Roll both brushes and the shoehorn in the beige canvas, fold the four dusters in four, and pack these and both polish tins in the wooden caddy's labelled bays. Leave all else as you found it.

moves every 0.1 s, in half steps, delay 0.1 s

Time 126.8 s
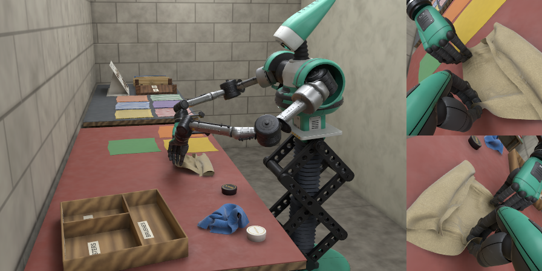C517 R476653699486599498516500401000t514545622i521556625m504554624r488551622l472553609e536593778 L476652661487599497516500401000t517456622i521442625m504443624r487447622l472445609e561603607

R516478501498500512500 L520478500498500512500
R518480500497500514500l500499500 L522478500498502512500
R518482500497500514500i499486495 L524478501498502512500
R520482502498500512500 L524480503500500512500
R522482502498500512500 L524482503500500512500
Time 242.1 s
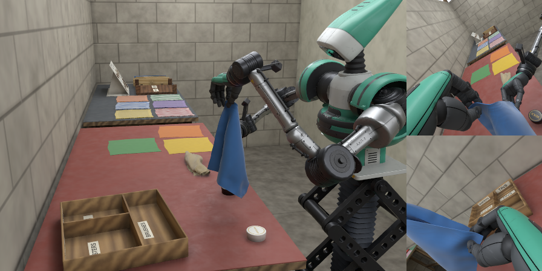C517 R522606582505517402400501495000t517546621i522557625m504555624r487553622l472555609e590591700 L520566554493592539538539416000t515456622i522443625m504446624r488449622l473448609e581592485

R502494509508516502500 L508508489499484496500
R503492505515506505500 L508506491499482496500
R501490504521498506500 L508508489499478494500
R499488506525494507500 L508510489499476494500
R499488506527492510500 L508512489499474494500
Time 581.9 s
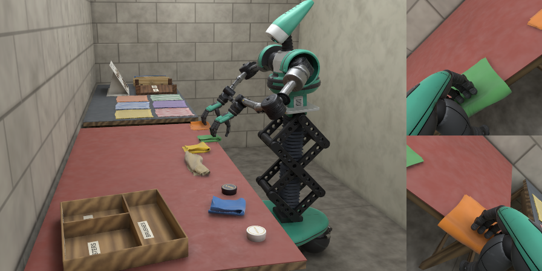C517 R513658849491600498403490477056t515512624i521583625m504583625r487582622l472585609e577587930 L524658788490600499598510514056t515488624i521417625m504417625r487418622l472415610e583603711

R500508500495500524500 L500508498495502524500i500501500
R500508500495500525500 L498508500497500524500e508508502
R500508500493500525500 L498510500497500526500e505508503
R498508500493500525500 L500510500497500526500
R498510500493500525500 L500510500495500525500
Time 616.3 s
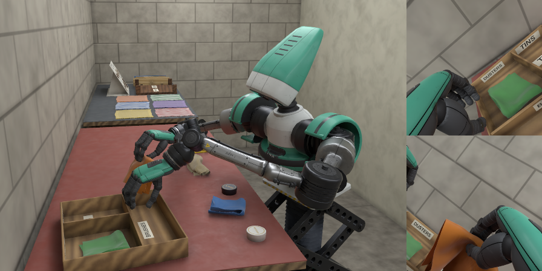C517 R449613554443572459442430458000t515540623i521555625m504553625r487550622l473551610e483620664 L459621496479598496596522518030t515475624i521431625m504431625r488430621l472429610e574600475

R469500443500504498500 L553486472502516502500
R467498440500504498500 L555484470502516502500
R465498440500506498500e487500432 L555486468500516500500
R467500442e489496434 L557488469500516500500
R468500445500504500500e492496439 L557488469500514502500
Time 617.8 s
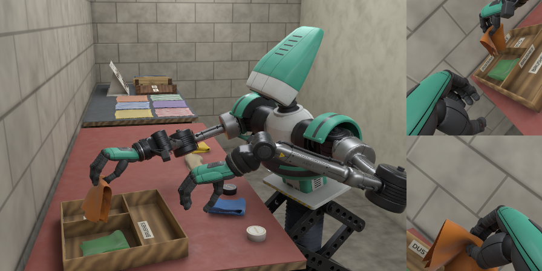C517 R423617513445579471431438463000t515540623i521555625m504553625r487550622l473551610e481617617 L496613475474597505596526486030t515475624i521431625m504431625r488430621l472429610e612599470

R471520463501506494500e514484450
R475524464503506495500m501493497
R476522467503506496500
R478520469501504496500
R479518473501504496500
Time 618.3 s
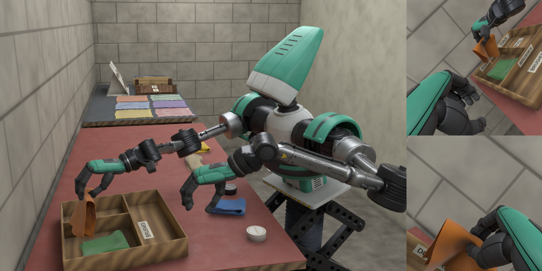C517 R416624504448582476426443465000t515540623i521555625m504553625r487550622l473551610e486613603 L497613475474597505595526485030t515475624i521431625m504431625r488430621l472429610e612599470

R482514478501504496500
R487514483503504496500
R492510488
R495506493e504488489
R496502497
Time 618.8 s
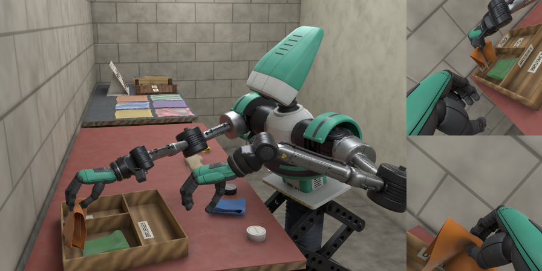C517 R412628499450584479423446466000t515540623i521555625m504553625r487550622l473551610e490609595 L497613475474597505595526485030t515475624i521431625m504431625r488430621l472429610e612599470

hold
hold
L500498500
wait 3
R500500500
R498502500
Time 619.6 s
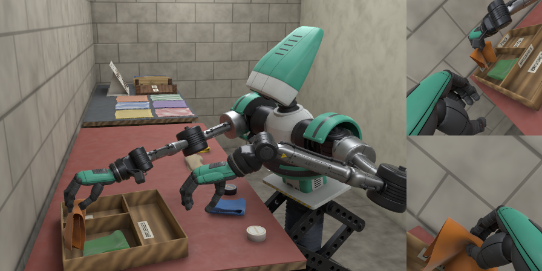C517 R412628499450584479423445467000t515540623i521555625m504553625r487550622l473551610e490609595 L497613475474597505595526485030t515475624i521431625m504431625r488430621l472429610e612599470

R498504498498502502500e500492498
R496506497e500490498
R494508499e501492496
R496508497500502502500e503496495
R498508498499502504500e503498496
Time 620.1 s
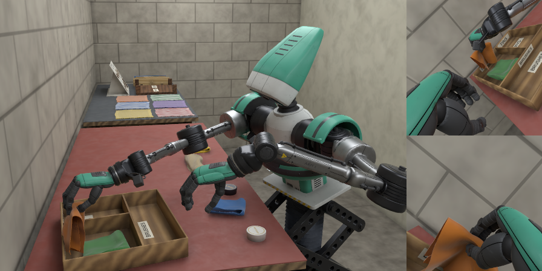C517 R410630498448583478423444468000t515540623i521555625m504553625r487550622l473551610e490607594 L497613475474597505595526485030t515475624i521431625m504431625r488430621l472429610e612599470

R498510500e502498498
R500508502e500496500
R504508501500500498500e498496502
R505506503501500496500e495498503
R505506503501500496500e494498507
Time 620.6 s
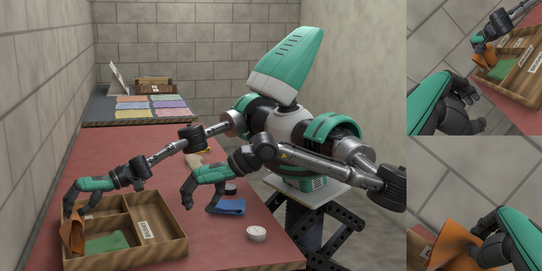C517 R411633498448583479423444469000t515540623i521555625m504553625r487550622l473551610e490606594 L497613475475597505595526485030t515475624i521431625m504431625r488430621l472429610e612599470

R507506504501500496500
R511508504
R513508505501500496500
R511508504
R511510504503500496500
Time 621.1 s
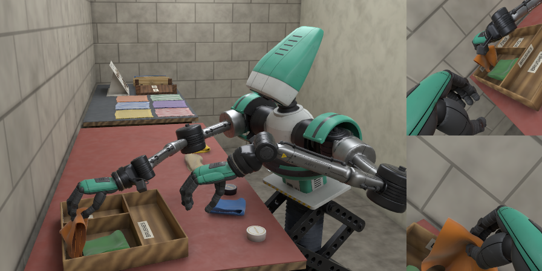C517 R414635499451585479421447468000t515540623i521555625m504553625r487550622l473551610e488607597 L497613475474597505595526485030t515475624i521431625m504431625r488430621l472429610e612599470

R511512504503500495500
R513512505503500495500
R513512505503500495500
R513512507501500494500
R513512505501500494500
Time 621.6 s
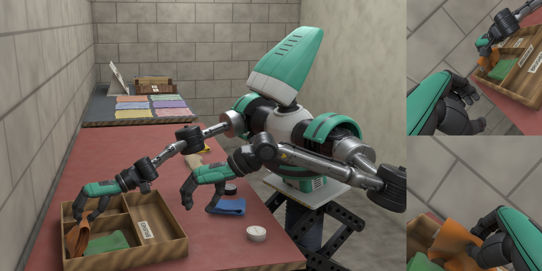C517 R417639500455587481419451467000t515540623i521555625m504553625r487550622l473551610e487609599 L497613475474597505595526485030t515475624i521431625m504431625r488430621l472429610e612599470

R513512505504500493500
R515512505504500493500
R513514505503500495500
R513514505501500494500
R513512505501500494500
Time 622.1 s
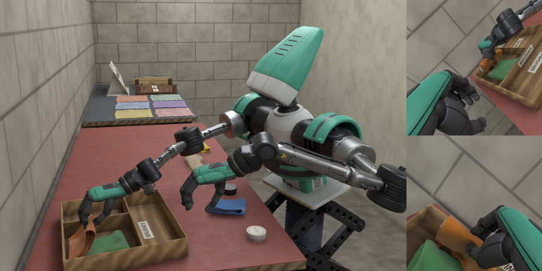C517 R421643501461590483416457466000t515540623i521555625m504553625r487550622l473551610e487611600 L497613475474597505595526485030t515475624i521431625m504431625r488430621l472429610e612599470

R513512507503500495500
R513512505503500495500
R513512505504500493500
R513514505504500493500
R513514505504500493500
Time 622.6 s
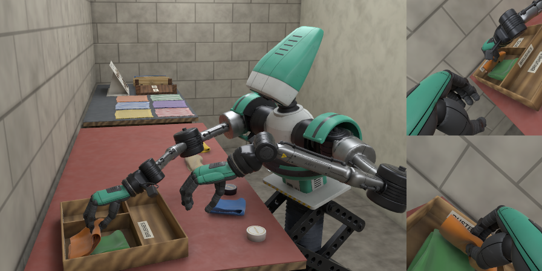C517 R425646503466593486414463465000t515540623i521555625m504553625r487550622l473551610e486612601 L497613475474597505595526485030t515475624i521431625m504431625r488430621l472429610e612599470

R511510504502500492500
R509508504501500494500
R509508504503500495500
R509506504503500495500
R508504502
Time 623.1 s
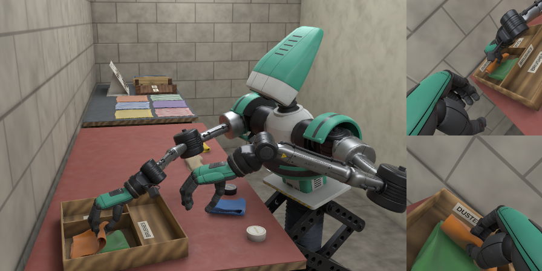C517 R428649504472595488412469464000t515540623i521555625m504553625r487550622l473551610e486613602 L497613475474597505595526485030t515475624i521431625m504431625r488430621l472429610e612599470

R507506504501500496500
R507506504501500496500
R505504503503500496500
R504502501
R504500501500500498500
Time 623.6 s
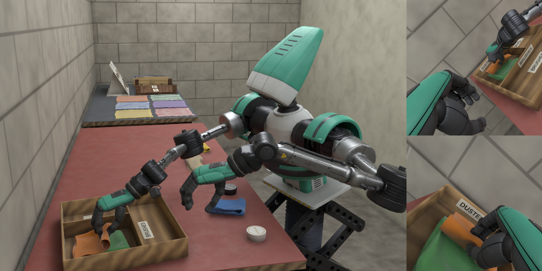C517 R429651505474596490411472464000t515540623i521555625m504553625r487550622l473551610e486613602 L497613475474597505595526485030t515475624i521431625m504431625r488430621l472429610e612599470

hold
hold
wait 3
R498498500500500498500t502517493i499490496m500494497
R498498500503500495500t501508497i500495498m500499498r500504500l499504500
R498498498504500493500t500496501i500504500m500506500r500511500l500507500
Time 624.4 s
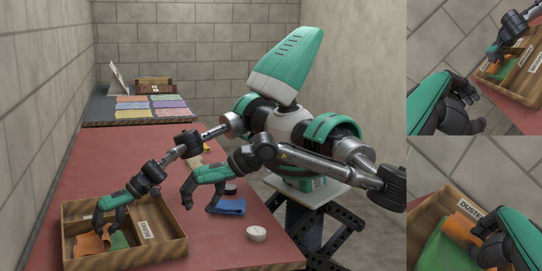C517 R429651505476597490411474464000t515540623i521555625m504553625r487550622l473551610e487613601 L497613475474597505595526485030t515475624i521431625m504431625r488430621l472429610e612599470

R498498498504500493500t500495501m500505500r501508500l500507500
R498496500503500495500t499488501i500509500m500510500r501509499l500508500
R498498500501500494500t499494501i500504501m500504500r500504500l500506500
R496500499501500494500t500492500i500507500m500507500r500508500l500510500
R496498499504500493500t500497500i500503500m500502500r500504500l500506500
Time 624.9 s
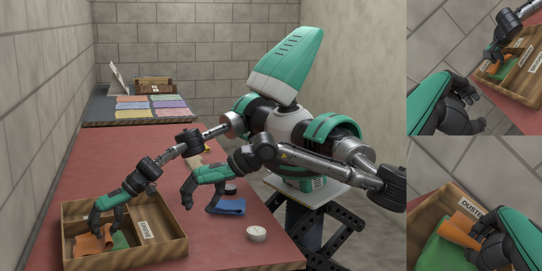C517 R429651504482598492409481463017t515531624i521563625m504563625r488562622l472562610e488611598 L497613475474597505595526485030t515475624i521431625m504431625r488430621l472429610e612599470

R498498500504500493500t500494500i500506500m500506500r500507500l500508500
R500498500503500495500
hold
R504494503
R509492504
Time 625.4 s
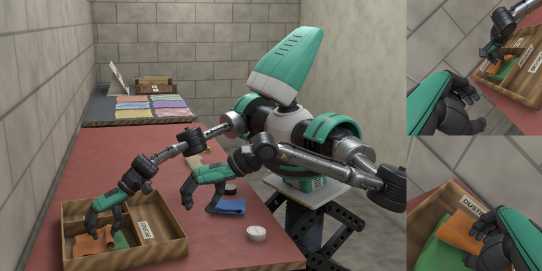C517 R429650504487599495408486463030t515525624i521569625m504569625r487570622l472572610e489610596 L497613475474597505595526485030t515475624i521431625m504431625r488430621l472429610e612599470

R513490507e489494514
R513488507
R513484507
R513486507
R513484505
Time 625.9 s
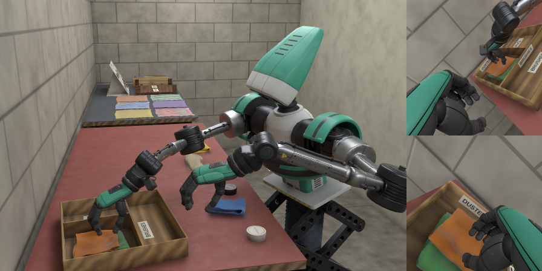C517 R432647506487599495408486463030t515524624i521569625m504569625r487570622l472572610e487609600 L497613475474597505595526485030t515475624i521431625m504431625r488430621l472429610e612599470

R509482504
R507478504
R507476504
R508472502
R506472501
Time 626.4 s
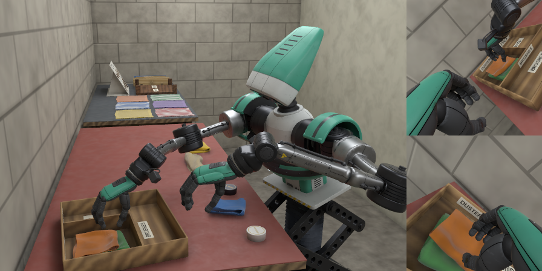C517 R435642507487599495408486463030t515524624i521569625m504569625r487570622l472572610e486607601 L497613475474597505595526485030t515475624i521431625m504431625r488430621l472429610e612599470

R505476503
R504482503
R502488500
R500494500
hold
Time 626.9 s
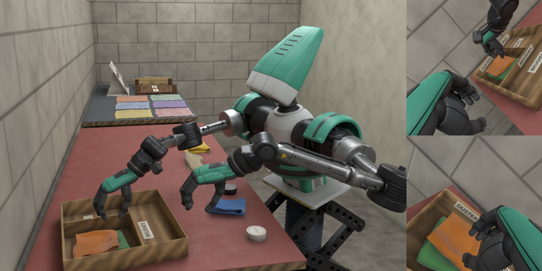C517 R435637507487599495408486463030t515524624i521569625m504569625r487570622l472572610e485606601 L497613475474597505595526485030t515475624i521431625m504431625r488430621l472429610e612599470

hold
hold
R501496506t500495500i500505500m500505500r500505500l500505500 L500500500t500505500i500495500m500495500r500495500l500494500
R498494512500498498500
R494490519 L500502498500498498500
R492486527500496498500 L501504496500496498500
